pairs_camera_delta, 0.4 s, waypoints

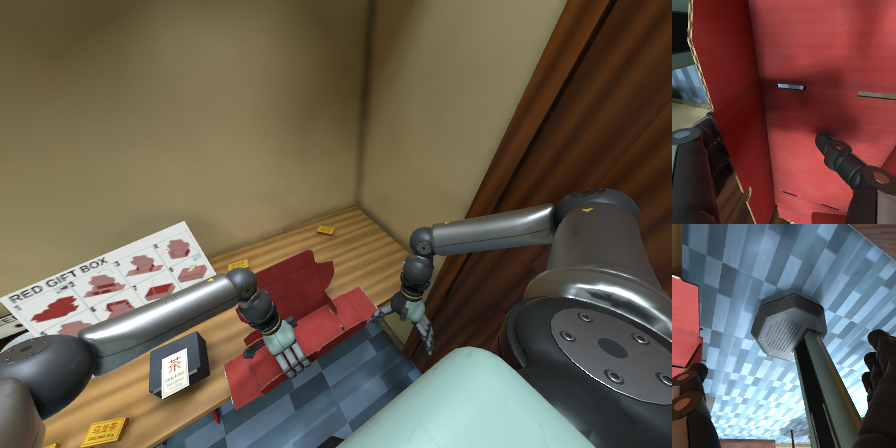R 192 326 697, -9 91 42, 87 27 -41, 126, tips 0 -87 138, 23 86 139, 0 87 139, -23 87 138. L -119 382 680, 32 80 51, -44 -35 83, 67, tips 0 42 144, 23 -44 146, 0 -43 147, -23 -43 147. Base. Camera 1547, 0 -75 -66

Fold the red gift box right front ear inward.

R: position x=-19 y=+36 z=-16 rotation rx=-3.3 ry=+6.1 rz=+1.7 thumb thumb_x=+0 thumb_y=-2 thumb_z=-1 index index_x=+0 index_y=+1 index_z=+0 middle middle_x=+0 middle_y=+0 middle_z=+0 ring ring_x=+0 ring_y=+0 ring_z=+0 | L: position x=+3 y=+10 z=+2 rotation rx=-1.4 ry=+1.4 rz=+0.0 grip=+2 thumb thumb_x=+0 thumb_y=+2 thumb_z=+1 index index_x=+0 index_y=+2 index_z=+0 middle middle_x=+0 middle_y=+1 middle_z=+0 ring ring_x=+0 ring_y=+1 ring_z=+0 | base forward=+0 left=+0 turn_left=+0.0
